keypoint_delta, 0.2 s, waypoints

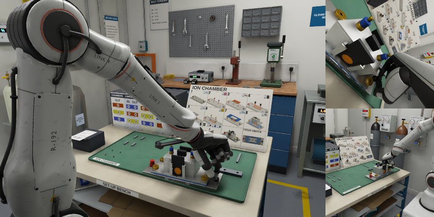R 187 454 715, 41 89 -20, 43 0 90, 3, tips 25 49 154, 26 83 157, 9 62 97, -14 59 86, -30 57 77. Base. Camera 491, -1 27 96, 100 3 0

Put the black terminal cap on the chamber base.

R500509499501500505497500496t500502499i500498499m500500499r500500499l500500500 B500500500
